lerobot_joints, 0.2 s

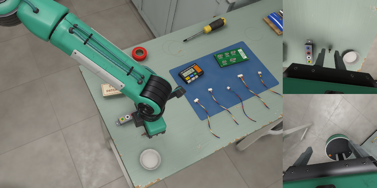R joints 84 0 -63 82 79 -115 78, 563 95 207, 0 0 -100, 0 -100 0, 110. L joints -45 115 20 88 111 -64 -133, 551 588 43, 1 0 -100, 64 -77 1, 28. Torso joints 586. Camera 592 300 770, -12 47 -87, 95 32 5
{"right_j1.pos": 83.8, "right_j2.pos": -0.1, "right_j3.pos": -63.1, "right_j4.pos": 81.7, "right_j5.pos": 78.9, "right_j6.pos": -115.4, "right_j7.pos": 77.8, "right_grip.pos": 100, "left_j1.pos": -45.2, "left_j2.pos": 115.3, "left_j3.pos": 20.2, "left_j4.pos": 87.6, "left_j5.pos": 110.8, "left_j6.pos": -63.8, "left_j7.pos": -132.9, "left_grip.pos": 25, "t1.pos": 586.5}

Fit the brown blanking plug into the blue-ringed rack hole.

{"right_j1.pos": 83.8, "right_j2.pos": -0.1, "right_j3.pos": -63.1, "right_j4.pos": 81.7, "right_j5.pos": 78.9, "right_j6.pos": -115.4, "right_j7.pos": 77.8, "right_grip.pos": 100, "left_j1.pos": -45.6, "left_j2.pos": 115.3, "left_j3.pos": 20.3, "left_j4.pos": 87.4, "left_j5.pos": 110.9, "left_j6.pos": -63.6, "left_j7.pos": -133.2, "left_grip.pos": 23, "t1.pos": 586.5}
